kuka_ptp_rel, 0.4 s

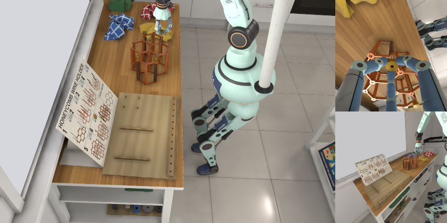R joints 40 19 112 7 42 -155, 325 -290 189, -1 -1 -100, -34 94 -1, 20, tips 0 -16 146, 16 10 146, -16 10 146. Torso joints 268. Base. Camera 570 1184 1189, -14 -65 -75, -99 15 6

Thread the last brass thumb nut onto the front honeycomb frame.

PTP_REL {A1 -0.13, A2 0.26, A3 0.22, A4 0.04, A5 -0.48, A6 0.06}
GRIP(5.0)
